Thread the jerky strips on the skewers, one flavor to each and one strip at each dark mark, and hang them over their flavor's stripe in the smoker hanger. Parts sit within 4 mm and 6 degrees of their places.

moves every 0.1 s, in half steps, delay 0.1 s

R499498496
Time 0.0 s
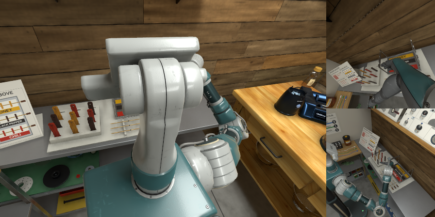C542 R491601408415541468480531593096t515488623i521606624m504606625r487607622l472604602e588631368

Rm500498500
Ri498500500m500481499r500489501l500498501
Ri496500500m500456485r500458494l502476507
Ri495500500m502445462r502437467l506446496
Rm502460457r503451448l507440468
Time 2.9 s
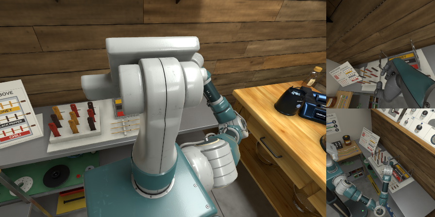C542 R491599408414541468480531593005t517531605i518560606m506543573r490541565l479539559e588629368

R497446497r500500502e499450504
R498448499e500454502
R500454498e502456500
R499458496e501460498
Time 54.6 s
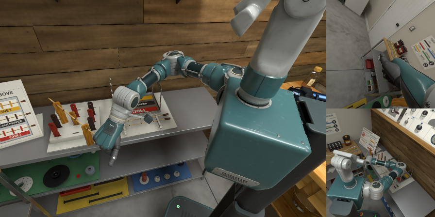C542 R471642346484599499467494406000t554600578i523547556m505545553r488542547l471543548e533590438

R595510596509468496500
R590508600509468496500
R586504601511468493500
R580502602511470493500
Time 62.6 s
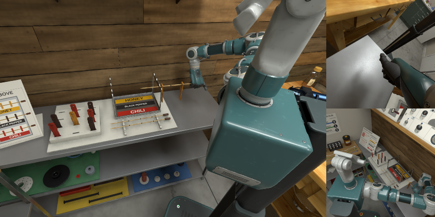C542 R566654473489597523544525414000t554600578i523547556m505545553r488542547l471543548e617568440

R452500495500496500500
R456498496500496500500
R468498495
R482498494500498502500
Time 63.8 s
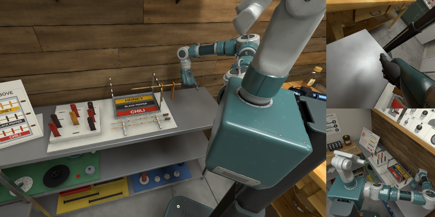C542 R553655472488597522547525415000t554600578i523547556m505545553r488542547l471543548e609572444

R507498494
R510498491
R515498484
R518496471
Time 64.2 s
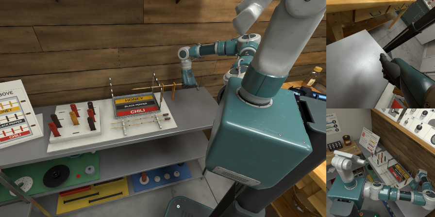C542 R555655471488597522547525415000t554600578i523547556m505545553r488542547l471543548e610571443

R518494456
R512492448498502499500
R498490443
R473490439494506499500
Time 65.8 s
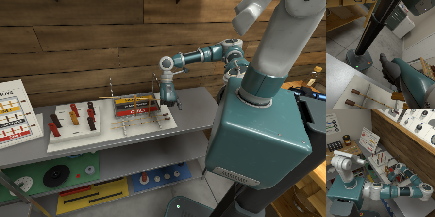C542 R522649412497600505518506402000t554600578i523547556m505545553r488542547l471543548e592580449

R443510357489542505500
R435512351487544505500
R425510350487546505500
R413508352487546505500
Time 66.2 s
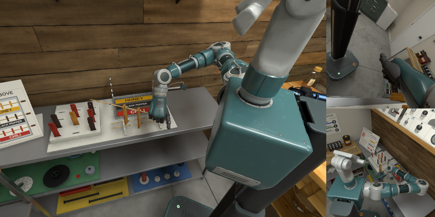C542 R510652387495600500491499400000t554600578i523547556m505545553r488542547l471543548e582584450

R403506355489546505500e376548483
R392502361489548505500
R381498366487548507500
R373496374487548507500
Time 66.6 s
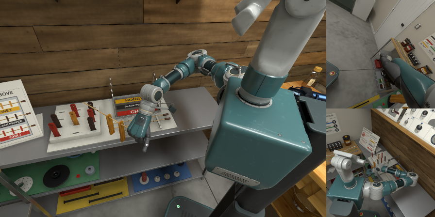C542 R490653358493600494460492409000t554600578i523547556m505545553r488542547l471543548e557595446

R369496385489546507500
R379506410491538506500
R398518434493530506500
R429536464497518505500
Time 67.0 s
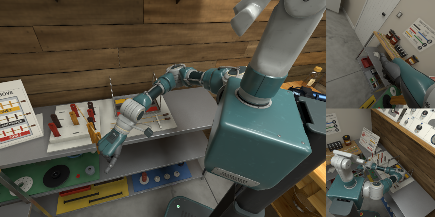C542 R464653337488599489436484425000t554600578i523547556m505545553r488542547l471543548e532607431

R457548484499510504500
R477544497
R487530499
R494514499
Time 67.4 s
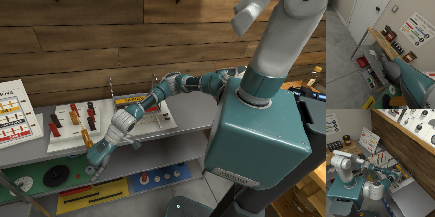C542 R456661334486598488431482429000t554600578i523547556m505545553r488542547l471543548e527614423

hold
hold
R501500498
hold
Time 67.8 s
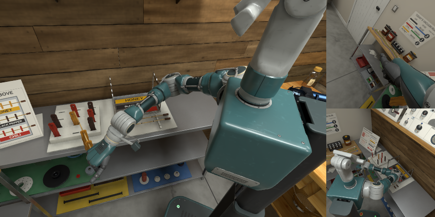C542 R455662334486598489431482429000t554600578i523547556m505545553r488542547l471543548e527615423

hold
R501500498
R501504496
R499510494
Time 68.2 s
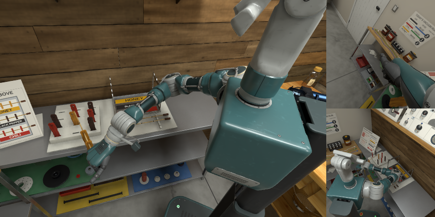C542 R455663334486598489431482429000t554600578i523547556m505545553r488542547l471543548e527615423

R499514494502498501500
R497520495
R497526495
R495530497
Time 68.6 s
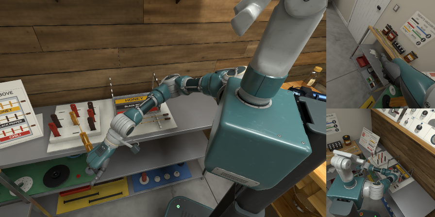C542 R455666333486598489432482429000t554600578i523547556m505545553r488542547l471543548e527616422

R494528501
R491518506
R488508509
R490502509
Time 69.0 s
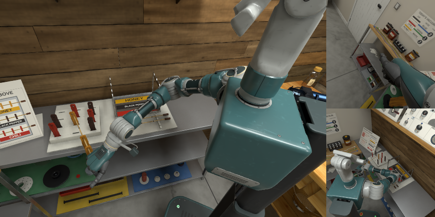C542 R453671334486598489432482429000t554600578i523547556m505545553r488542547l471543548e527618420

R493502506
hold
hold
hold
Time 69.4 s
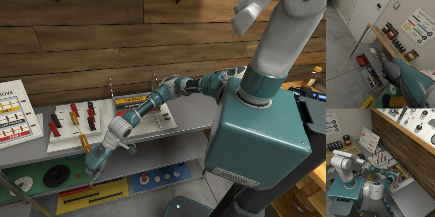C542 R451672335486598489432482429000t554600578i523547556m505545553r488542547l471543548e527618421

R501500498
hold
R498500500
R497500503
R496500507500500500500
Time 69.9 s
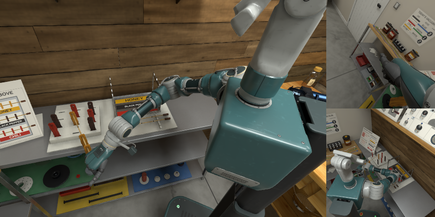C542 R451672336486598489432482429000t554600578i523547556m505545553r488542547l471543548e526618421

R494500510
R493500512
R491500513e493484506
R491500513e493484506
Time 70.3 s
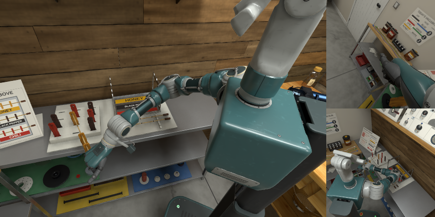C542 R450672338486598489432482429000t554600578i523547556m505545553r488542547l471543548e526616422

R489498513500500500500
R488500519
R482498527
R477500532
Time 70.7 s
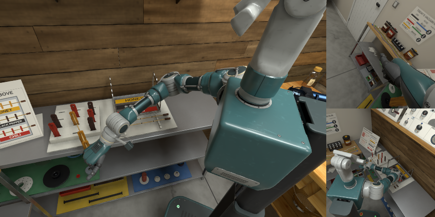C542 R447672341486598489432482429000t554600578i523547556m505545553r488542547l471543548e526614423

R475500535
R475500535
R477498532
R483500523
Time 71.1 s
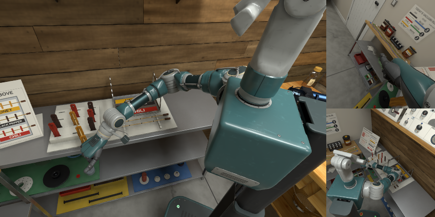C542 R442672349486598489432482429000t554600578i523547556m505545553r488542547l471543548e525611424

R489500513
R495498505
R500498500
hold
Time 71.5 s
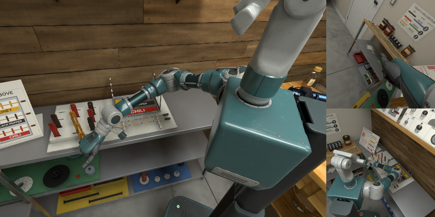C542 R440672353486598489432482429000t554600578i523547556m505545553r488542547l471543548e525610425

hold
hold
hold
R501496496
R503494495
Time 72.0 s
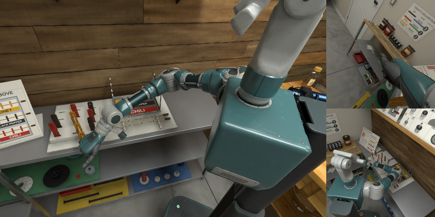C542 R440672353486598489432482429000t554600578i523547556m505545553r488542547l471543548e525610425

R503490495
R503486497502500501500
R501480498
R501478498503500503500
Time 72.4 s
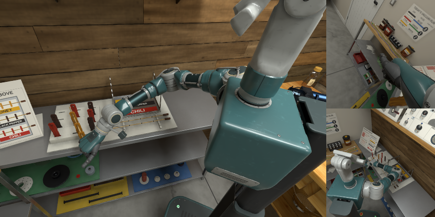C542 R440671352486598489432482429000t554600578i523547556m505545553r488542547l471543548e525609425

R500476498505500503500
R500476500507500504500
R500474500510500506500
R500474502510500506500
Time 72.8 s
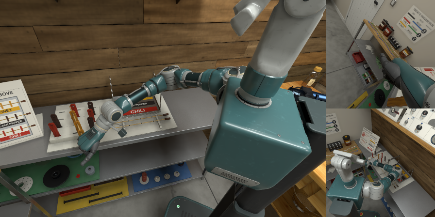C542 R440666353484598492433483428000t554600578i523547556m505545553r488542547l471543548e525607426

R499474502510500506500
R499482502507500504500
R500488500505500505500
hold
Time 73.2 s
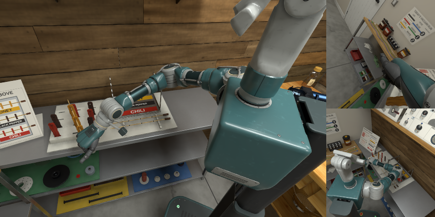C542 R439662354480598498433485427000t554600578i523547556m505545553r488542547l471543548e524605427

R501496498502500501500l499500499
hold
hold
R504500493l500501499
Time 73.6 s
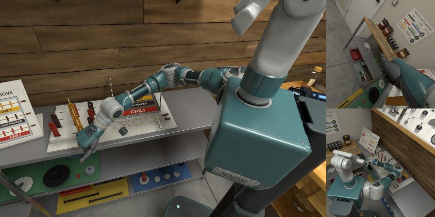C542 R439661354479598499433485427000t554600578i523547556m505545553r488542547l470543548e524605427

R511500485502498501500
R521502474503496503500
R528504464503494503500e500504498
R538506454505492505500l500501499
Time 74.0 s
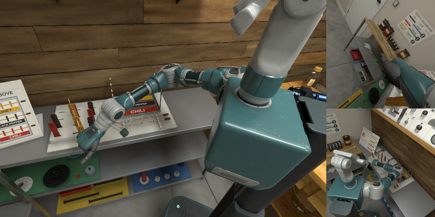C542 R441661352478598499434485426000t554600578i523547556m505545553r488542547l471543547e525606427

R545506448506490507500
R556508451507486504500
R563506464507484504500
R572506485509480502500
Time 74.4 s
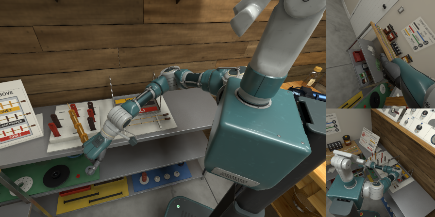C542 R451662342475597501442486420000t554600578i523547556m505545553r488542547l471543547e526609426

R580508507508476500500
R586504533508472498500
R589504555510468498500
R590500573511466495500
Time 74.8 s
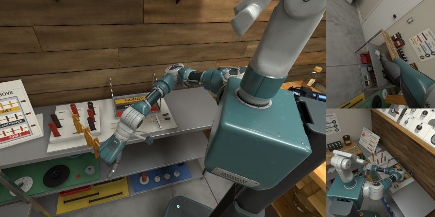C542 R465664343474597502454489412000t554600578i523547556m505545553r488542547l471543547e532606432

R589498586511466495500
R582496593511466493500
R578494594511464493500
R571490598511464493500e580444534
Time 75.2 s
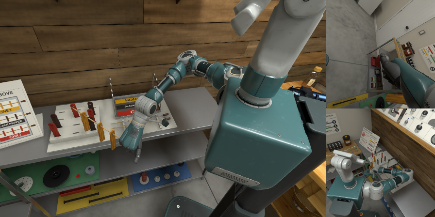C542 R483664360476597503476497403000t554600578i523547556m505545553r488542547l471543547e547594444

R565488599511464493500
R559486601511466495500
R557486599511466495500
R559484599509470496500
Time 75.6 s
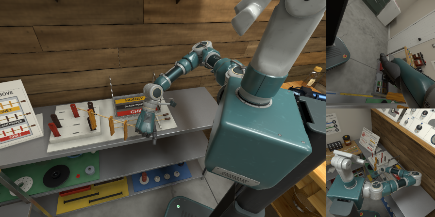C542 R497662381479598504501505400000t554600578i523547556m505545553r488542547l471543547e564585450

R564486594509474494500
R571486590509480496500
R578486584509482496500
R589488579509486496500m500502499
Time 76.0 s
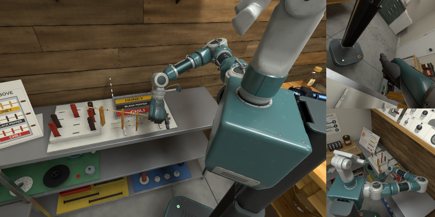C542 R510659400481598506520510402000t554600578i523547556m505545553r488542547l471543547e581581450

R596490575507490496500
R602490574508494498500
R604490574508494498500
R604492572508494498500e602478461
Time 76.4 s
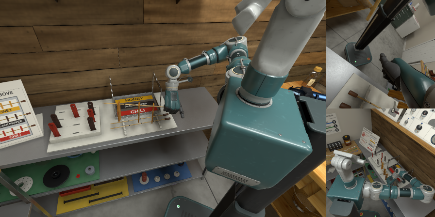C542 R529657416482598510528515405000t554600578i523547556m505544553r488542547l471543547e602576447

R603492570508494498500e594486455
R603492570508494498500
R604490572507494496500
R604490572507494496500
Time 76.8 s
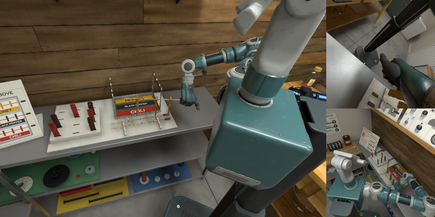C542 R551655431482597514532519407000t554600578i523547556m505544553r488542547l471543547e621572437

R601490570507492496500
R599490569508492498500
R592490566508494498500e538490462
R580492557506496499500e528494471
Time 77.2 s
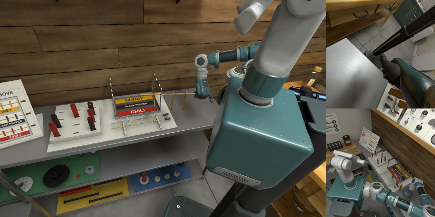C542 R572653446483597517537522410000t554600578i523547556m505544553r488542547l471543547e633568427

R562494545506496499500e520496479
R544494530e511498487
R527496518
hold
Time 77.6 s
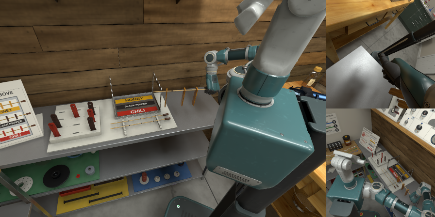C542 R586652456483597520540525412000t554600578i523547556m505544553r488542547l471543547e639566422

hold
hold
hold
hold
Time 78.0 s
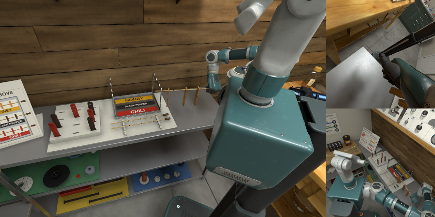C542 R587652457484597520540525412000t554600578i523547556m505544553r488542547l471543547e639566421

hold
R496500499
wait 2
R500498498
hold
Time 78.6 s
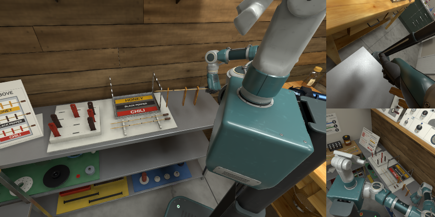C542 R587652457484597520540525412000t554600578i523547556m505544553r488542547l471543547e639567422

R498500500
hold
R495504505
R492506510
R490508519
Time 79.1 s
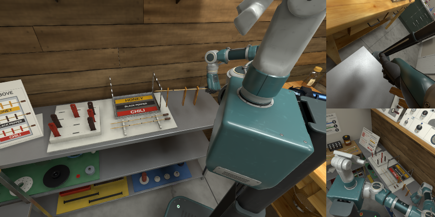C542 R587652458484597520540525412000t554600578i523547556m505544553r488542547l471543547e638567422

R488508526500498500500
R485506532
R483504541
R480500544500500502500
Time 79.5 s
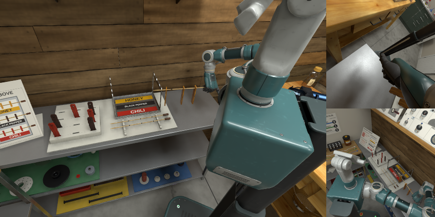C542 R584654465484597520541525412000t554600578i523547556m505544553r488542547l471543547e633568428

R476500539
R474498527500496500500
R469498518500494500500
R466498514500492500500
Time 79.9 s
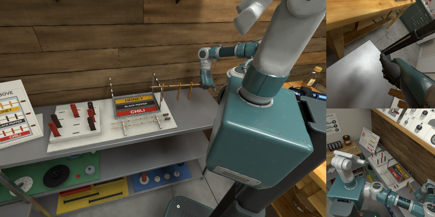C542 R579654472483597519542525413000t554600578i523547556m505544553r488542547l471543547e629570432

R465498519500488502500
R468498520502486501500
R471498517502488500500
R476498510500492500500
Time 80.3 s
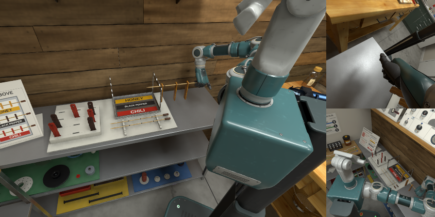C542 R573654476481597518549525417000t554600578i523547556m505544553r488542547l471543547e623571436

R482498502
R488498495
R494498493
hold
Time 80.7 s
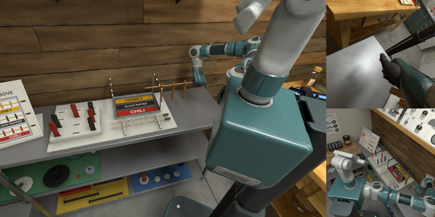C542 R569654477481597518551525418000t554600578i523547556m505544553r488542547l471543547e619572438

hold
hold
hold
hold
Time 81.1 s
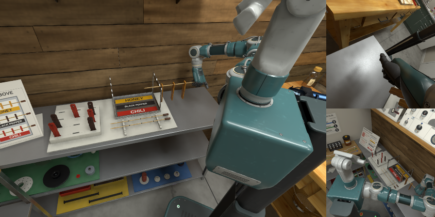C542 R569654476481597518551525418000t554600578i523547556m505544553r488542547l471543547e619572438

R501498498
hold
hold
R501498496
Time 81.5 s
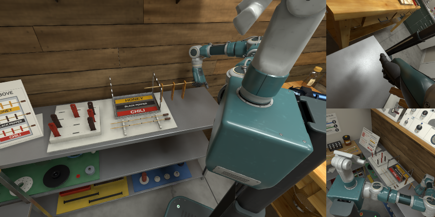C542 R569654477481597518551525418000t554600578i523547556m505544553r488542547l471543547e619572438

R503498495
R505498495
R505498495
R507498494
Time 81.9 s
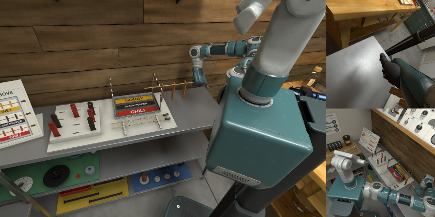C542 R570654476481597518551525418000t554600578i523547556m505544553r488542547l471543547e620571438

R508498492
R511498485
R512496474
R514494466
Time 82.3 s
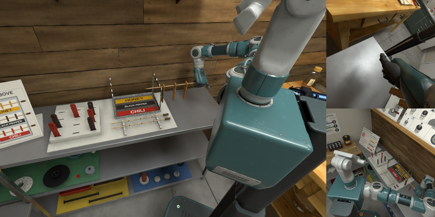C542 R572654474481597518551525418000t554600578i523547556m505544553r488542547l471543547e621571437

R515492459e526498481
R503494462e518502488
R490494465500500502500e509506494
R469494473502500501500
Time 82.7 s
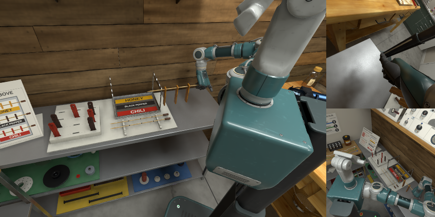C542 R573653467481597518551525418000t554600578i523547556m505544553r488542547l471543547e626570433

R456494478505500503500
R446494480505500503500
R444496481505500503500
R442496481505500503500
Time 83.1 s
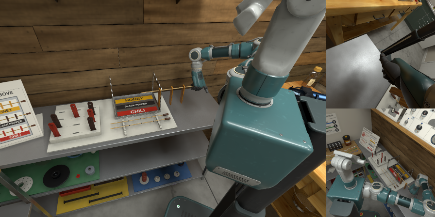C542 R564652463480596521551529419000t554600578i523547556m505544553r488542547l471543547e625571435

R444494481505500505500
R446492480505500505500
R446494480505500505500
R446494480505500503500
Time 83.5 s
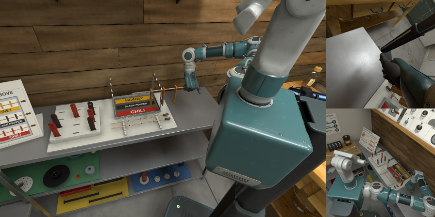C542 R552651460478594525550533420000t554600578i523547556m505544553r488542547l471543547e619572438

R444494481505500503500
R444494481505500503500
R446494480505500505500
R448494482505500505500
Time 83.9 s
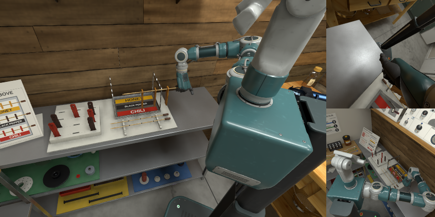C542 R541651457476593528549537421000t554600578i523547556m505544553r488542547l471543547e612573442

R449494484507500504500
R451494491507500502500
R458494504507500504500
R468494522509500504500
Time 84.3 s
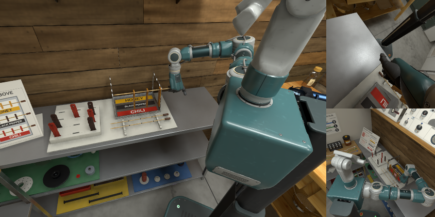C542 R530650455475591533549541423000t554600578i523547556m505544553r488542547l471543547e605575446

R478494536512500505500
R482494545512500505500
R483494549512500507500
R484492551514500505500
